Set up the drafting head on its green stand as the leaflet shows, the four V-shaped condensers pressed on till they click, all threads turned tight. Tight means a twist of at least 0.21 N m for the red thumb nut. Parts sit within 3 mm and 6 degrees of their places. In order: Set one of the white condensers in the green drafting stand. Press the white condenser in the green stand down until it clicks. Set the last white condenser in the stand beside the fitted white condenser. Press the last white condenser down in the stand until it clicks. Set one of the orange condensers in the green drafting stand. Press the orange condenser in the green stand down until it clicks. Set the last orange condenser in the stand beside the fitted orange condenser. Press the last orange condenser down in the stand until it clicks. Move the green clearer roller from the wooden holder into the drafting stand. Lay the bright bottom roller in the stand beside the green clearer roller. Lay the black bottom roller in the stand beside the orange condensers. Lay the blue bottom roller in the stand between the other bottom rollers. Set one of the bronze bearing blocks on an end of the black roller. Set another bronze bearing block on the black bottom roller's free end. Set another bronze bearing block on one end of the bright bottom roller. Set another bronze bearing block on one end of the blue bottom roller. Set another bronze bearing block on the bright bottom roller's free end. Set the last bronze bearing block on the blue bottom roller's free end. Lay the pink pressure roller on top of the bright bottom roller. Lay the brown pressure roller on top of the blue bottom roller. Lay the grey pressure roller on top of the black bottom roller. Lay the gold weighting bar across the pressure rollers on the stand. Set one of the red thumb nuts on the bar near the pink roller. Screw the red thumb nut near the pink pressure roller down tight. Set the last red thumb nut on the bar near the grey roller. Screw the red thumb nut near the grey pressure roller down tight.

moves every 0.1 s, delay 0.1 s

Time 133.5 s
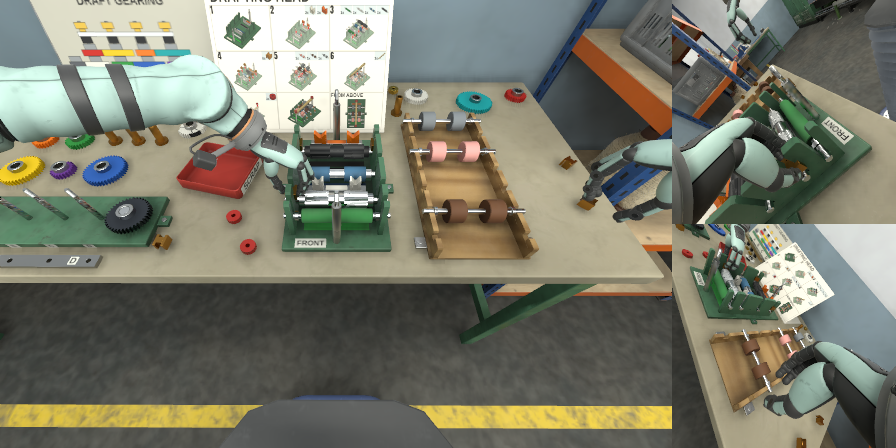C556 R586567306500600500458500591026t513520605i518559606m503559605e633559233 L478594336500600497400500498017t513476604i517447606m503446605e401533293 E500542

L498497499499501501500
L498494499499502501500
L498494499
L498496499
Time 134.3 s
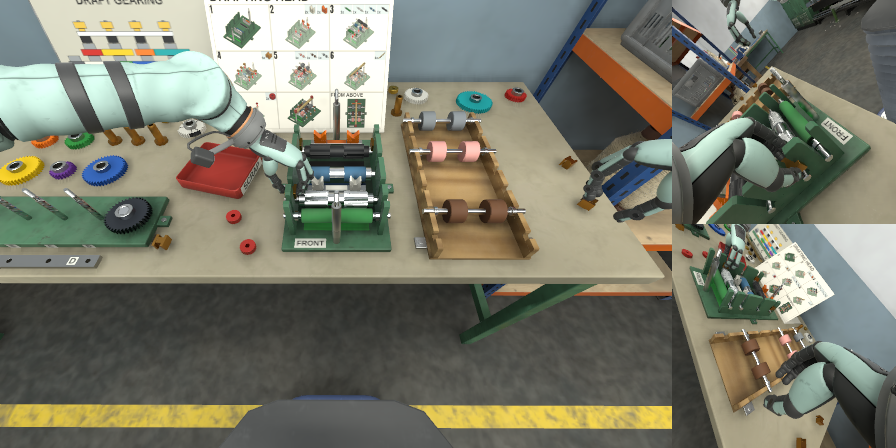C556 R586567306500600500458500591026t513520605i518559606m503559605e633559232 L478594336500600496400500499017t513475604i518447606m503446605e402533293 E500542

L498502499500500499500
L499502499500500498500
L499502499500500498500
hold
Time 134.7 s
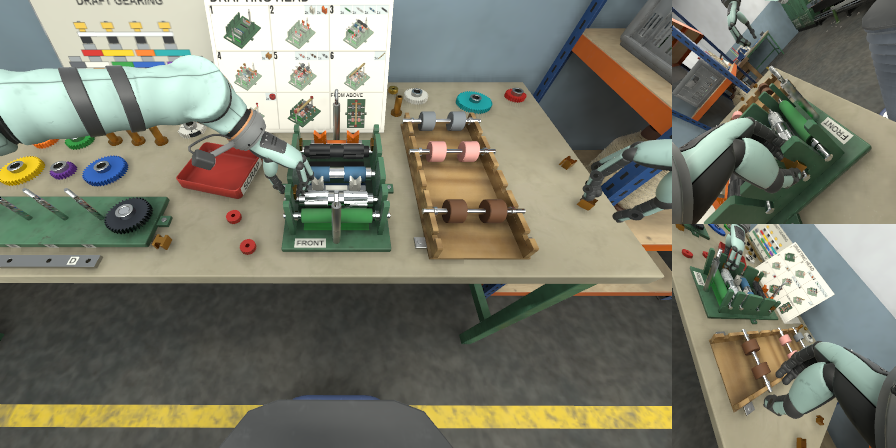C556 R586567306500600500458500591026t513520605i518559606m503559605e633559233 L478594336502600496400502499017t512476604i518447605m503446605e401534293 E500542

hold
L499499499
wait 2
L499499499
L499498499
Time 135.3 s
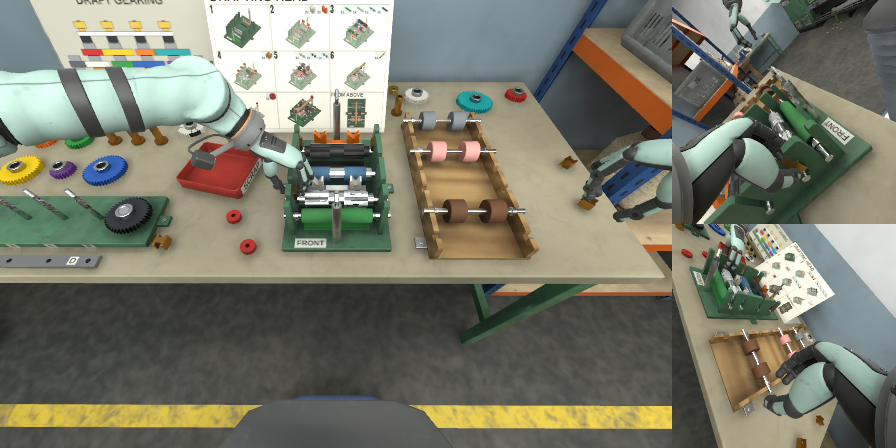C556 R586567306500600500458500591026t513520605i518559606m503559605e633559232 L478594336502600496400502499017t512476604i518447605m503446605e401534292 E500542

hold
L499499499
hold
Lt501491498i499507498
Rt500497500i500503500m500502500 Lt501496499i500504499m500501500
Lt500501500i501500500m500499500
Rt500498500m500502500 Li500499500
Lt500501500i500498500m500498500
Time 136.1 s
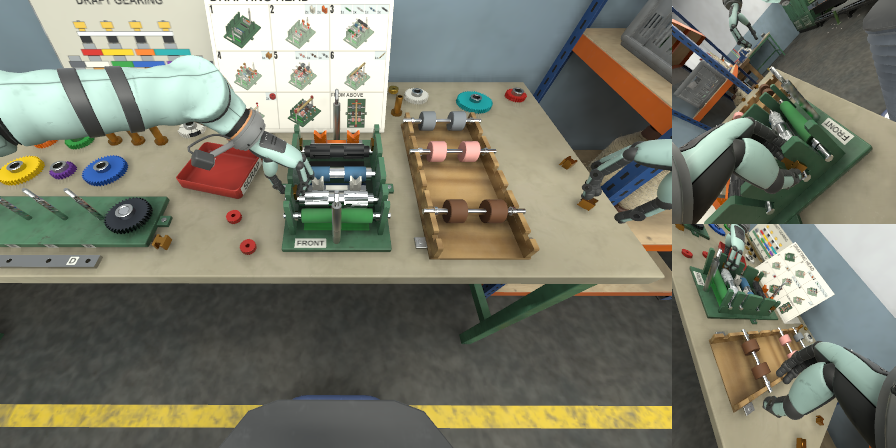C556 R586567306500600500458500591031t513518605i518561606m503561606e633559232 L478594336502600496400502499020t512477604i518446606m503445605e401534292 E500542

Lt500502500i500498500m500498500
Lt500502500i500498500m500497500
Lm500499500
Li500497500m500499500
R503495503500500499500 L499491499
R508489509501500498500 L499478499m500499500
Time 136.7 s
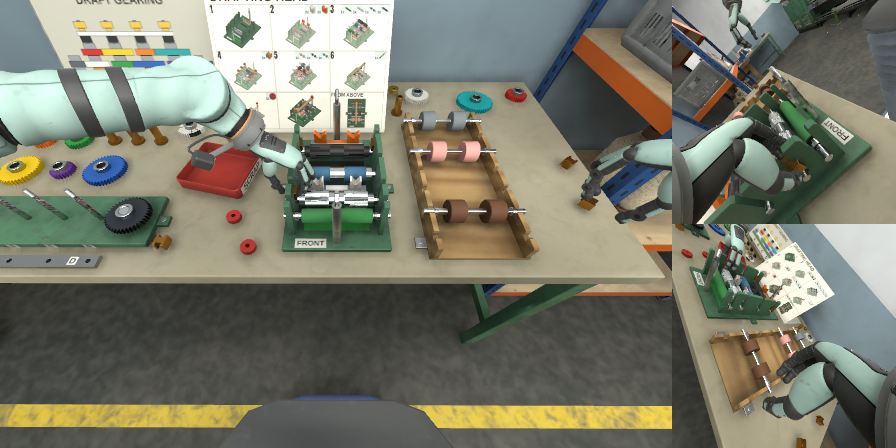C556 R587567306500600500458500591031t513518605i518561606m503561606e633558233 L478593336502600496400502499025t512479604i518442606m503442605e401534292 E500542

R516489521502499496500 L498462499
R525494533503498494500 L497448498499499500500
R531498541505498492500e496497524 L486448493500493500500
R533499544505498491500e494502528 L468458485501485500500
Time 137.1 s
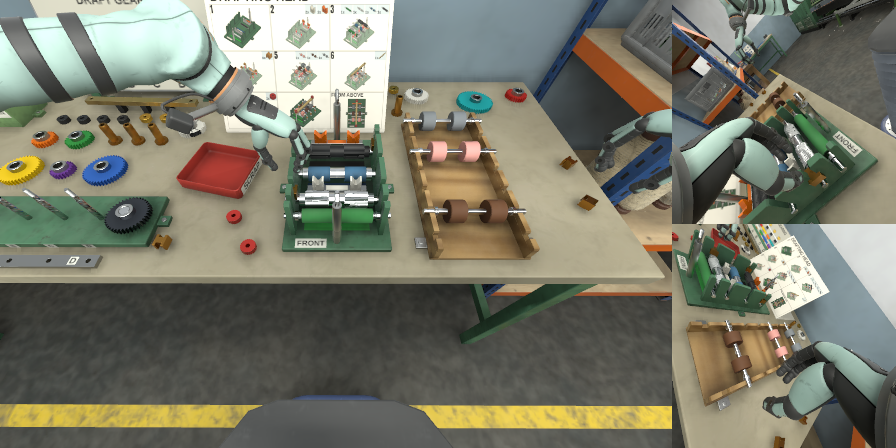C556 R597564320508600504456500590031t513518605i518561606m503561606e632554239 L475574334502600496400502495025t512479604i518441606m503441605e398524288 E500542

R532498543505498491500e492504531 L454473478500478500500e459485458
R531497543505498491500e490506532 L445488474500474501500
R532501543505498491500e487511535 L442497473500473501500
R533505544506498491500e484514536 L443499473500473501500
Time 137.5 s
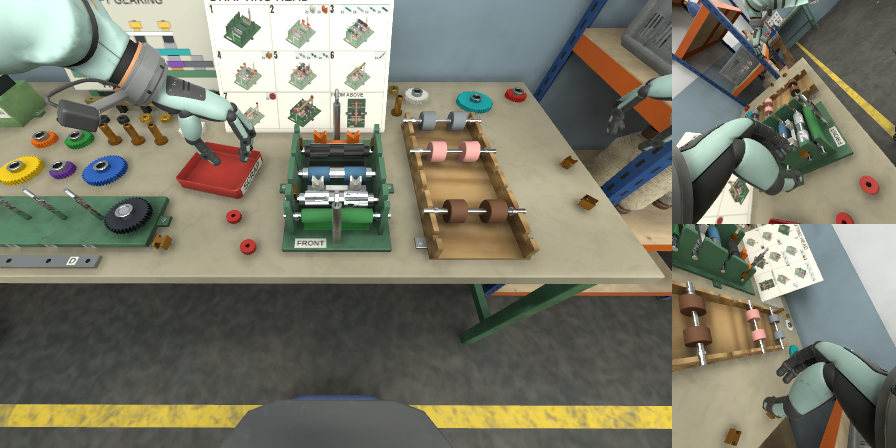C556 R613564340520597510453501588031t513518605i518561606m503561606e629556253 L453567325502600499409502459025t512479604i518441606m503441605e380519265 E500542

R531514542506498492500 L444500473500473501500
R529522540505499492500 L443499473500472501500
R526531535504499492500 L443499473499472502500
R522539530504499493500 L444500474499473502500
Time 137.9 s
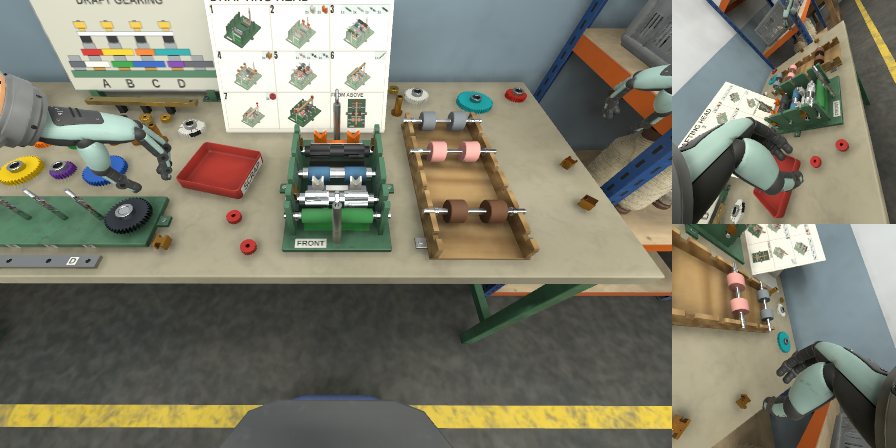C556 R626574358530594517450500587031t513518605i518561606m503561606e621563266 L429567313501600500433501425025t512479604i518441606m503441605e369521237 E500542

R519544526504499494500 L451499477499477501500
R517546523504499494500 L463499482499482501500
R514540519503499495500 L478500489499489501500
R510530514502499497500 L491500496500496501500
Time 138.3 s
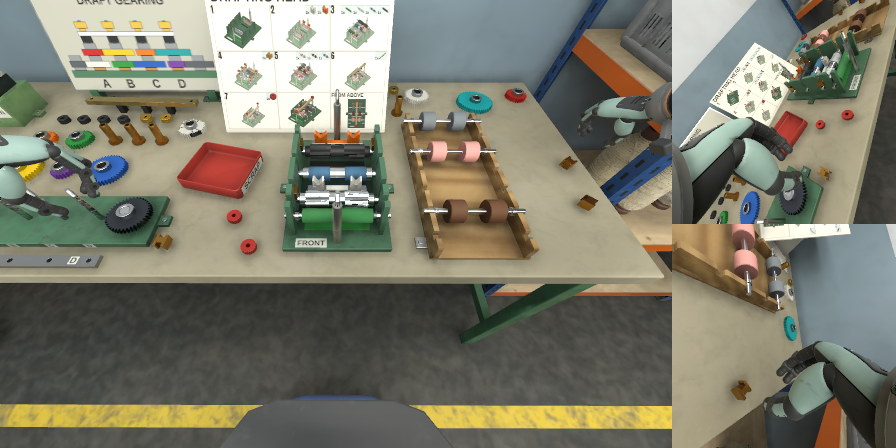C556 R634593369536591521449500586031t513518605i518561606m503561606e615569272 L413567306501600500456500410025t512479604i518441606m503441605e368524220 E500542

R506518508 L497499499500499501500
R502507503501500499500
L500498498
hold
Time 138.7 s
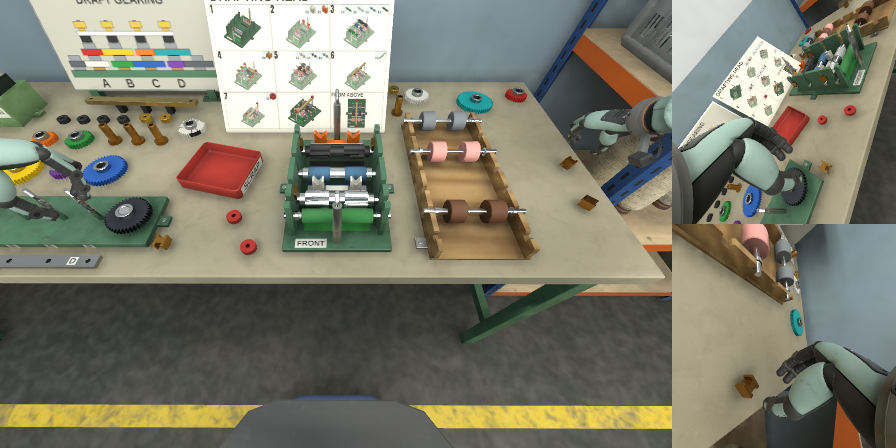C556 R636598371537590522448500586031t513518605i518561606m503561606e613570274 L412567306500600499457499410025t512479604i518441606m503441605e368524219 E500542

hold
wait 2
R499498499 L501499499
hold
hold
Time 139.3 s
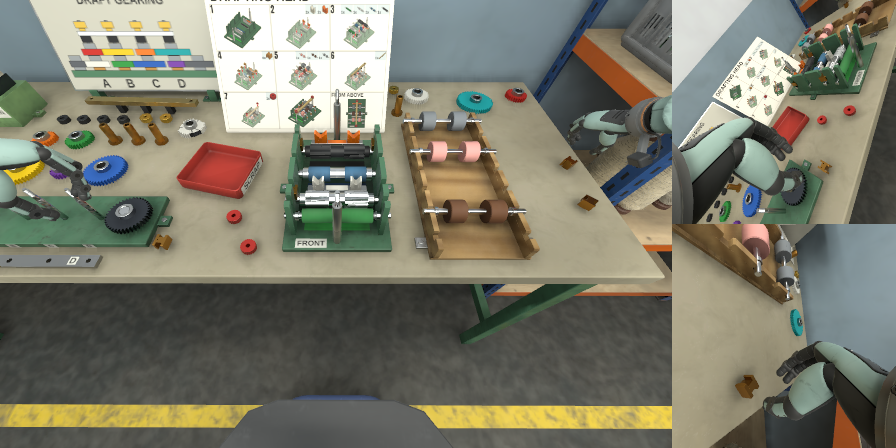C556 R636598371537590522448500586031t513518605i518561606m503561606e613571274 L412567306500600499457499410025t512479604i518441606m503441605e368524220 E500542

R499500498
R499510498500499500500
R500521497500498499500
R500525497
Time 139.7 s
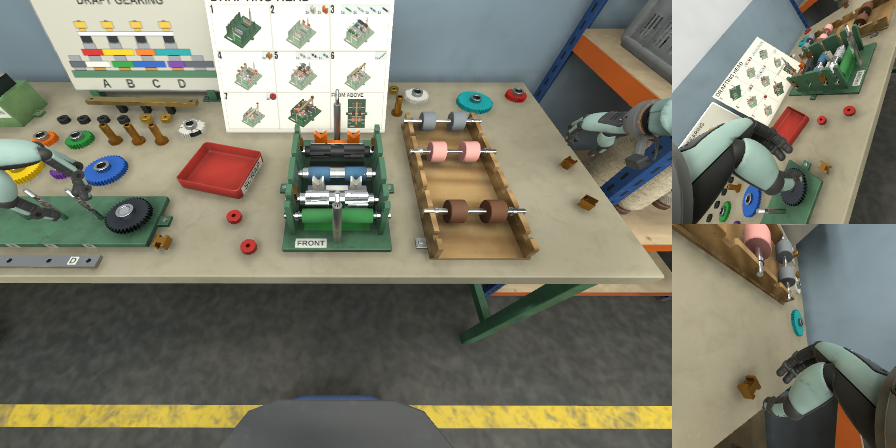C556 R635601371537590523448500585031t513518605i518561606m503561606e612573273 L412567306500600499457499410025t512479604i518441606m503441605e368524220 E500542

R500522498
R500513499
hold
hold
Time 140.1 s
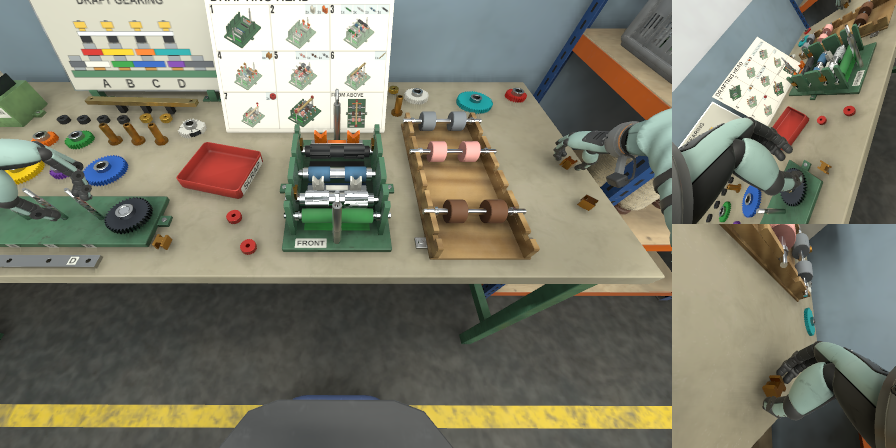C556 R635610371538590523447500585031t513518605i518561606m503561606e611575273 L412567306500600499457499410025t512479604i518441606m503441605e368524220 E500542

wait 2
Rt500504500i500496500m500497500
Rt500506500i500494500m500494500
Ri500493500
Rt500505500i500493500m500494500
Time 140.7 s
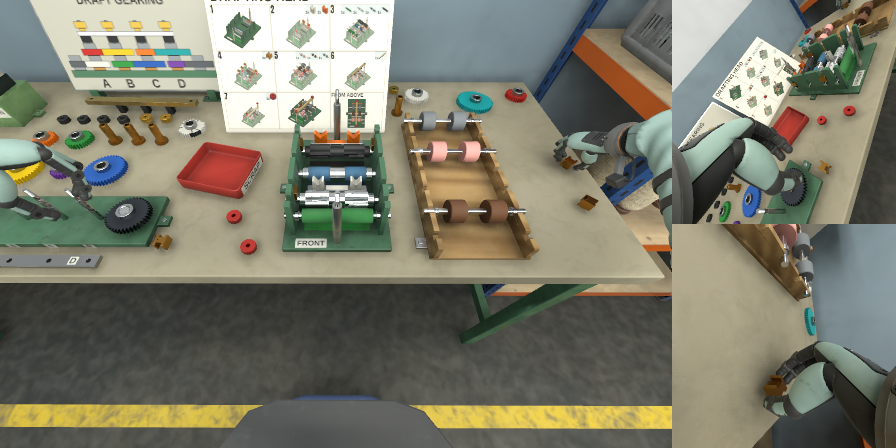C556 R636610371538590523447500585023t513522605i518557606m503557606e611575273 L412567306500600499457499410025t512479604i518441606m503441605e368524220 E500542

Rt500504500i500493500m500494500
Rt500499500i500498500m500494500
Rt500504499i500496499m500499499
Rt501509498i500495498
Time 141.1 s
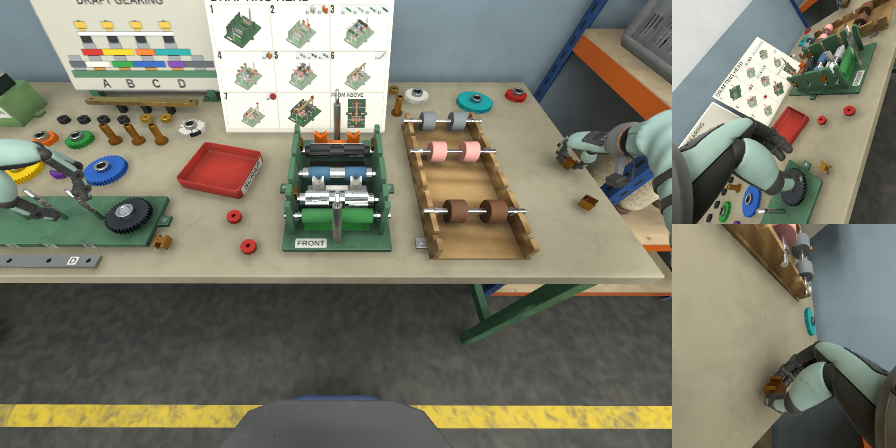C556 R636610371538590523447500585019t513522605i518553606m503552606e611575273 L412567306500600499457499410025t512479604i518441606m503441605e368524220 E500542

Rt501514496i500493497m500499498
Rm500497498
R500496499i499491498m500495499
R500484499
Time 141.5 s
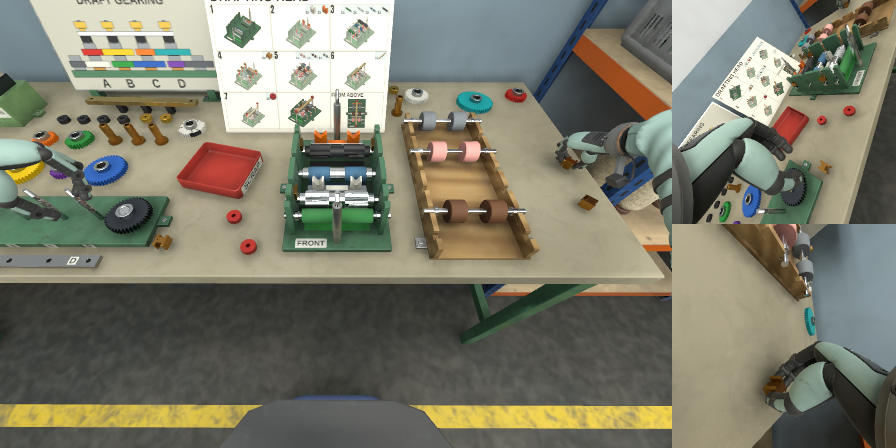C556 R636610371538590523447501585017t513524604i518553605m503554605e611575273 L412567306500600499457499410025t512479604i518441606m503441605e368524220 E500542

R499470498t501511497i499491497
R499455498
R497444498501499500500
R484445496500496500500
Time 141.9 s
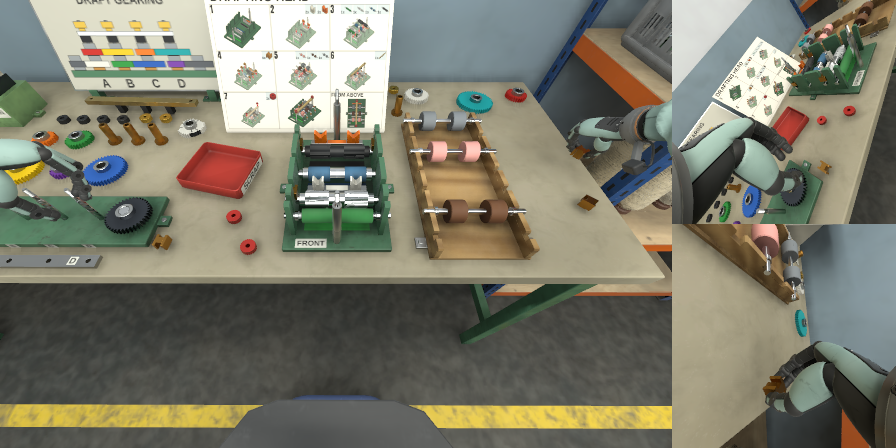C556 R635595370538590523447500585016t513524604i517552606m503553606e614568273 L412567306500600499457499410025t512479604i518441606m503441605e368524219 E500542

R470454494500492501500
R457470491500489501500
R447486490500487500500
R443495489500485500500
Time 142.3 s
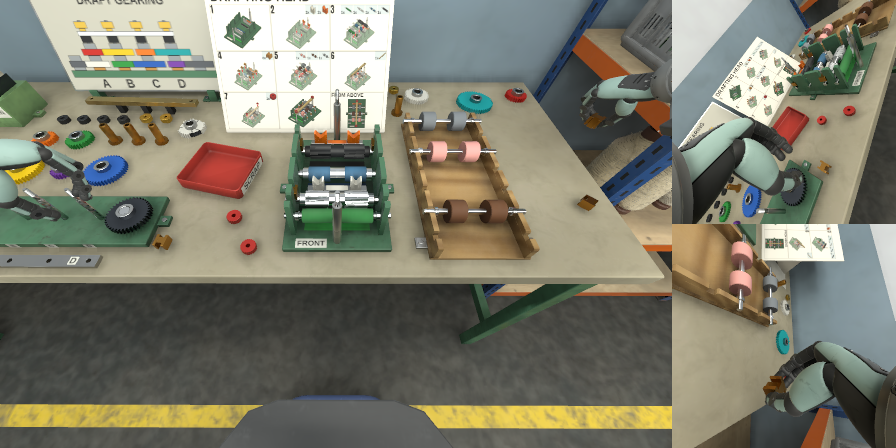C556 R621579368535589528436500577016t513524604i517552605m503553606e616567272 L412567306500600499457499410025t512479604i518441606m503441605e368524220 E500542

R441498489500485501500
R440499489500485501500
R441500489499484501500
R441500489500484501500e488510509
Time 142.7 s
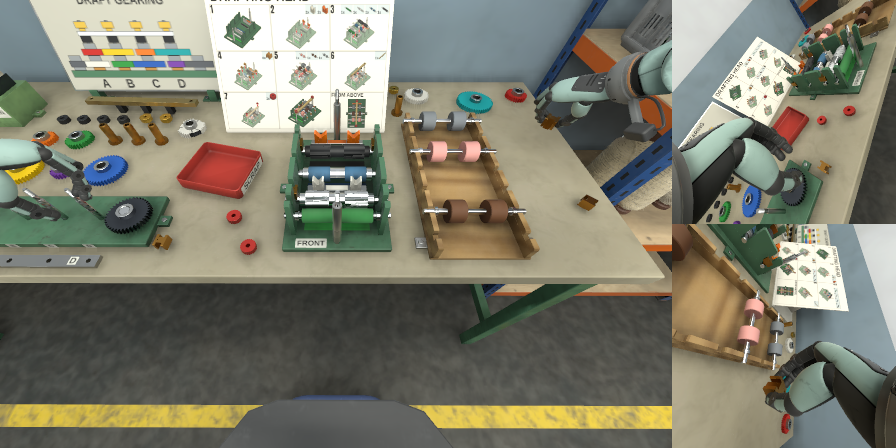C556 R595578364528589535421500561016t513524604i517552605m503553606e614570273 L412567306500600499457499410025t512479604i518441606m503441605e368524220 E500542

R441500489500484501500e486510512
R441499489500485501500e485507513
R441499489500485500500e483505515
R441499489500484500500e480505517 L500498499
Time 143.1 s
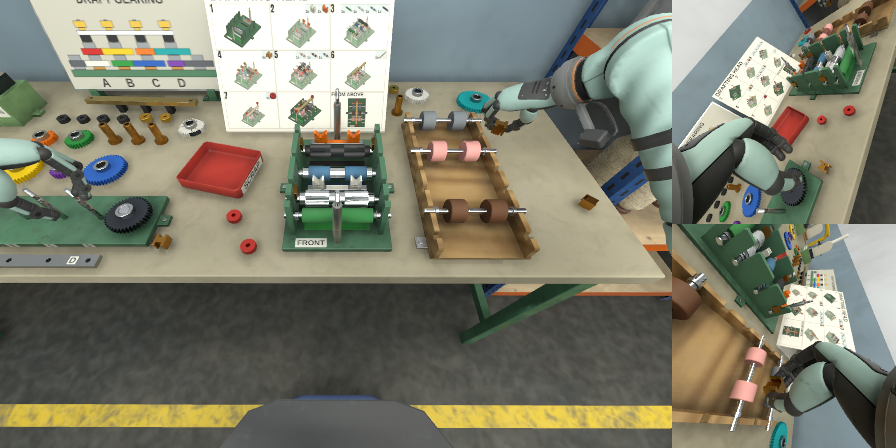C556 R569578360519589541409500542016t513524604i517552605m503553606e608573277 L412567306500600499457499410025t512479604i518441606m503441605e368523220 E500542

R441499489499484501500e477505518
R442499489499485501500
R442499489500485501500
R443499489500485501500
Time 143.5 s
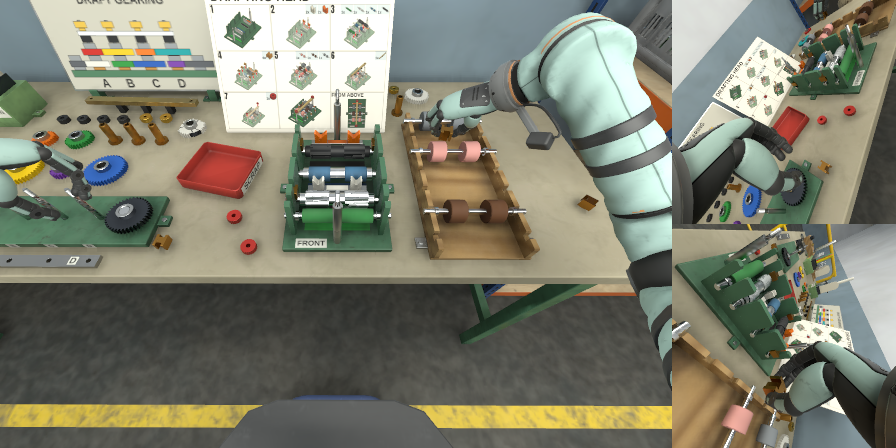C556 R543578355510590543402501520016t513524604i517552605m503553606e598574285 L412567306500600499457499410025t512479604i518441606m503441605e369524220 E500542

R447500490500486501500
R461504492500490501500e475507511
R477507495500494500500
R490505497500497500500
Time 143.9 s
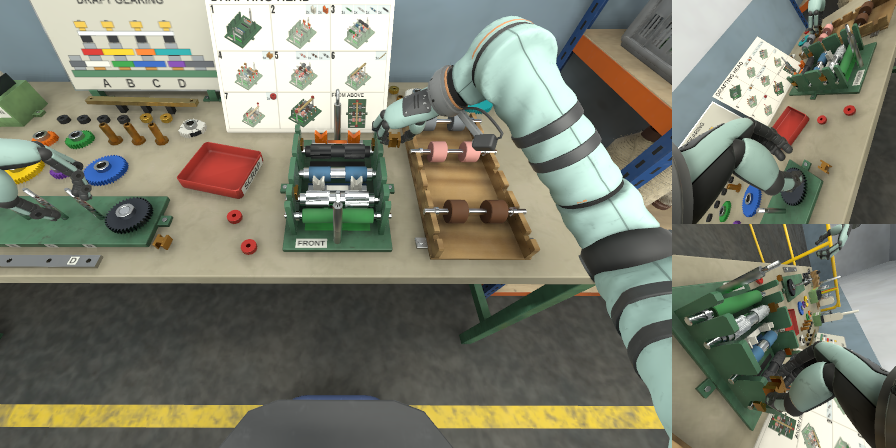C556 R523580352501590544400501502016t513524604i517552605m503553606e589576290 L412567306500600499457499410025t512479604i518441606m503441605e369524220 E500542

hold
R501499499
hold
hold
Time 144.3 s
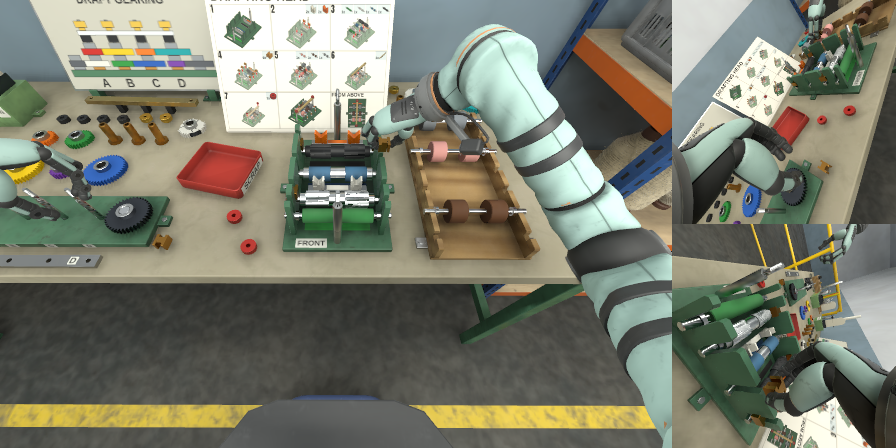C556 R521581352501590544400501501016t513524604i517552605m503553606e588576290 L412567306500600499457500410025t512479604i518441606m503441605e369524219 E500542

hold
hold
R502498498
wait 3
R501502500502499501500
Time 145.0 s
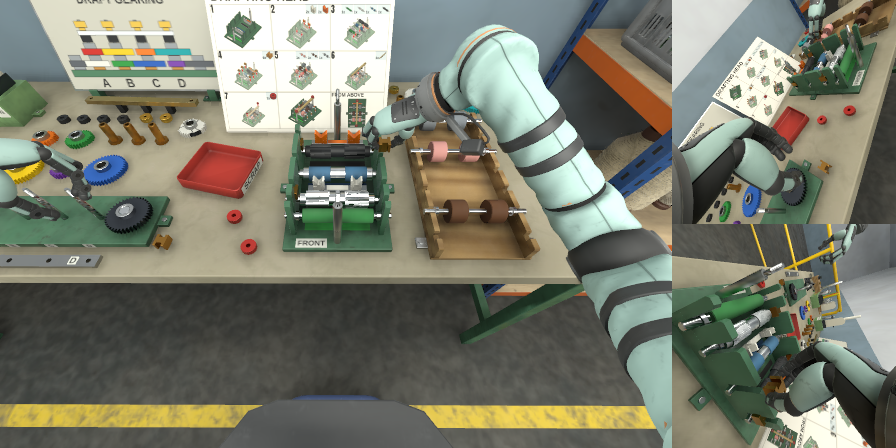C556 R521581352501590544400501501016t513524604i517552605m503553606e588576290 L412567306500600499457500410025t512479604i518441606m503441605e369524220 E500542

R500506500503499501500
R500506499
R501505498501500500500
R501506498
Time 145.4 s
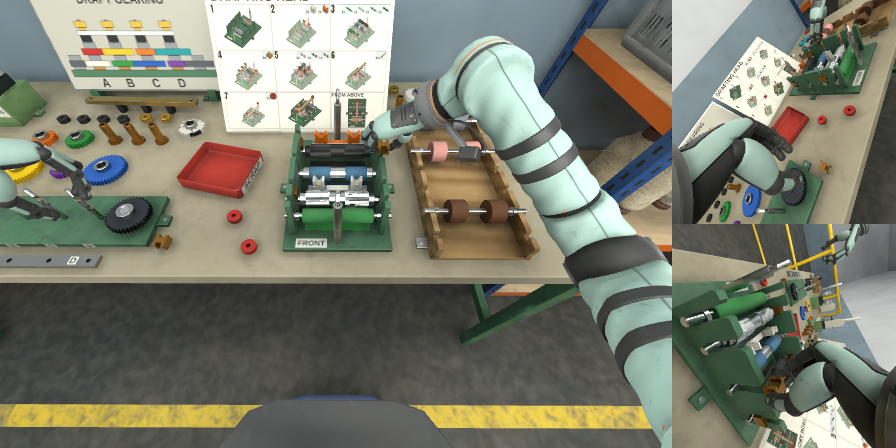C556 R521584352500588547400500500016t513524604i517552605m503553606e588580288 L412567306500600499457499410025t512479604i518441606m503441605e369524220 E500542

R501507499t500512497i500492498m501495498
R501510499
R501514499500500499500
R502515499500500498500
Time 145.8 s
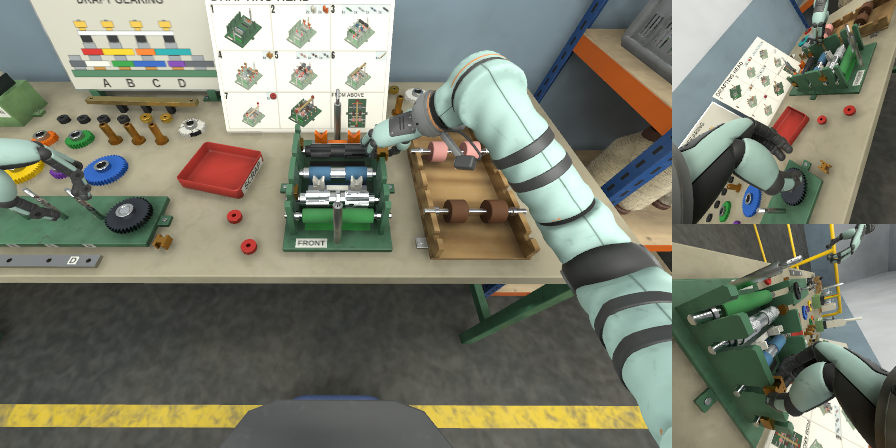C556 R521588352500588547400500500017t513524604i518553606m504553606e588583287 L412567306500600499457500410025t512479604i518441606m503441605e369524220 E500542

R502515499
R502513499
R502510499
R501505499500500501500
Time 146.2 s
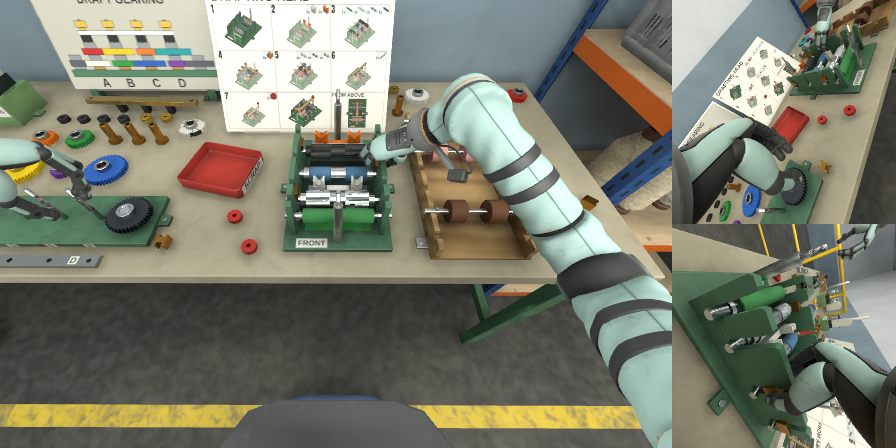C556 R521595352501588547400502500016t513524604i518553606m504553606e588586285 L412567306500600499457500410025t512479604i518441606m503441605e369523220 E500542

R501501499500500502500
hold
hold
hold
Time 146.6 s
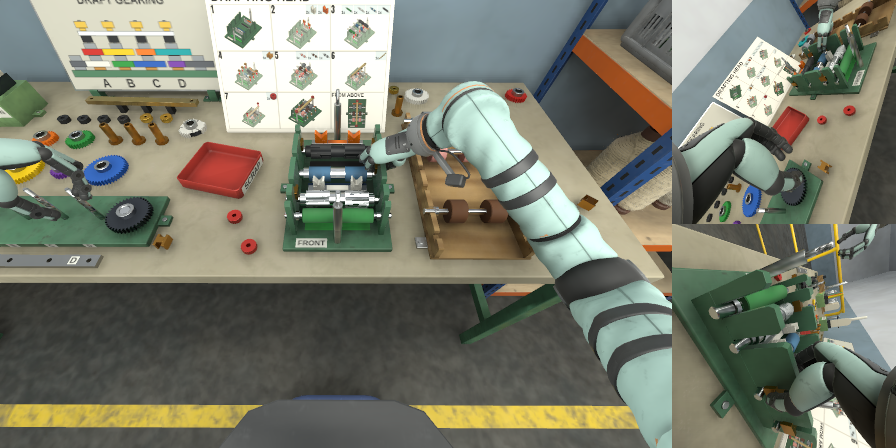C556 R521596352500588547400500500016t512524604i518553606m504553606e588586285 L412567306500600499457500410025t512479604i518441606m503441605e369524220 E500542

hold
R501499499
hold
hold
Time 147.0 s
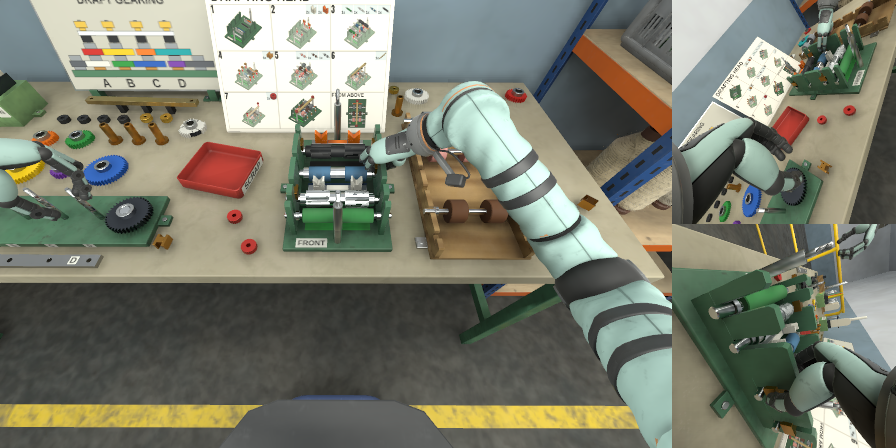C556 R521596352500588547400500500016t512524604i518553606m504553606e588586285 L412567306500600499457500410025t512479604i518441606m503441605e369524220 E500542

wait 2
Rt501506499i500495499m500497499
Rt500501500i500499500m500499500
Rt500499500i500501500m500501500
Rt500499500i500502500m500502500
Rt500498500i500503500m500503500
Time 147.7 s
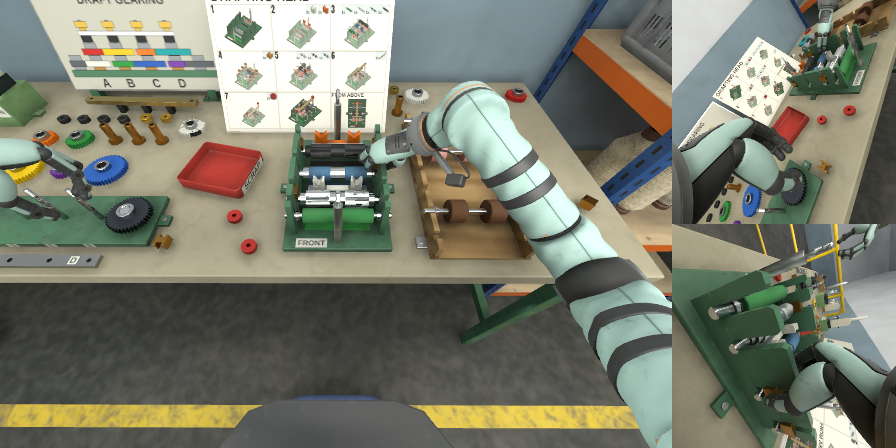C556 R521596352500588547400500500020t512522605i518553606m504554606e588586285 L412567306500600499457500410025t512479604i518441606m503441605e369524220 E500542

Rt500498500i500504500m500503500
Rt500496500i500505500m500504500
Rt500498500i500506500
hold
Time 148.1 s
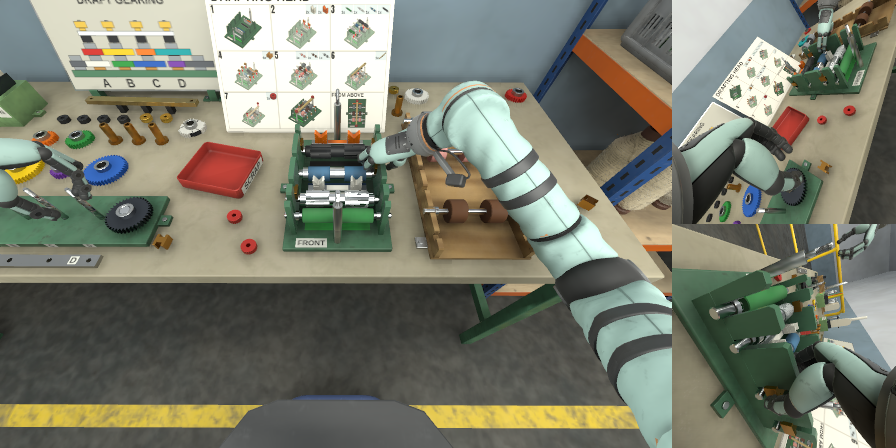C556 R521596352500588547400500499026t512519605i518556605m504558606e588586285 L412567306500600499457500410025t512479604i518441606m503441605e369524220 E500542

Ri500505501
R500494498
R500483495
R503469494500501500500t500501500i500501500
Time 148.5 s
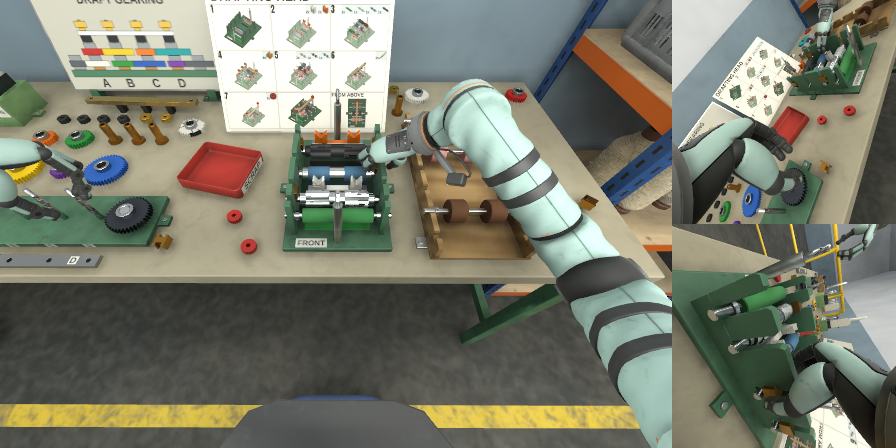C556 R521593351500588547400500499029t512519605i518561606m504559606e589585285 L412567306500600499457499410025t512479604i518441606m503441605e369523220 E500542

R508457495499505500500i500499499
R520459497498512500500i500498499m500500499
R537476497495523501500t501500500
R549491496494531502500t501500500i500499500e529491486
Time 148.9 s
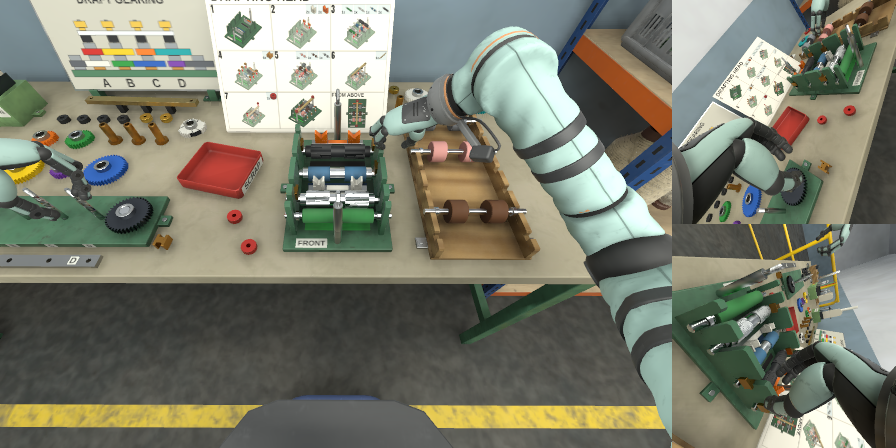C556 R530578350508590543402500519027t512520605i518560605m504559605e597574287 L412567306500600499457500410025t512479604i518441606m503441605e369524220 E500542

R554497496494533502500e529494482
R554498497494533503500
R554498497494533504500
R554499496494533505500
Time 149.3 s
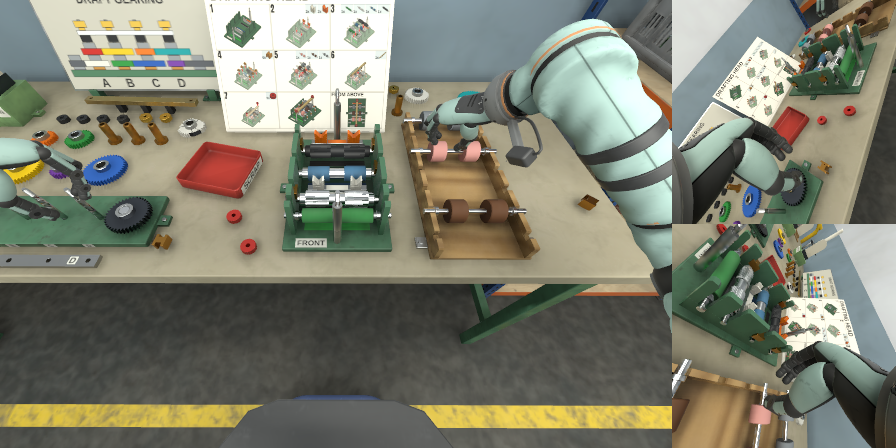C556 R554578348521594526424499565027t513520605i518559605m504559605e610570278 L412567306500600499457500410025t512479604i518441606m503441605e369523220 E500542

R554498496495533505500e522489480
R554498496496534505500e519490480
R554499496497534506500e518489480
R554498496498533506500e517488481
